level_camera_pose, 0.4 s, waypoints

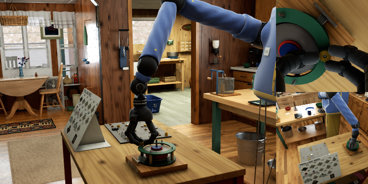R 10 464 1338, 5 100 -3, -88 5 47, 12, tips 0 -16 159, 15 20 161, -15 16 159. Base. Camera 1396, 0 17 99, 100 3 0
R502616584505600497412505547012t500500500i500500500m500500500 B500500500

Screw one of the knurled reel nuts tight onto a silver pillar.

R502616584503600495443505582000t500503497i500494497m500497498
